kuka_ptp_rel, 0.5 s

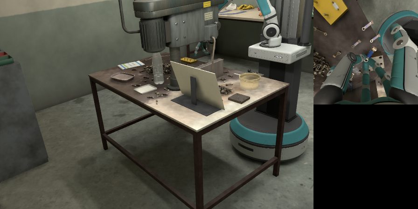R joints 57 15 116 2 51 -148, 317 -375 106, 1 4 -100, 1 100 4, 6, tips 0 -11 147, 89 -29 145, 7 10 147, -6 9 146, -89 -29 145. Torso joints 514. Base. Camera 1956 1125 728, -54 -73 -42, -77 63 -9

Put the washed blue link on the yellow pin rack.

PTP_REL {A1 3.94, A2 16.17, A3 -20.71, A4 -1.33, A5 3.64, A6 13.51}
GRIP(0.0)
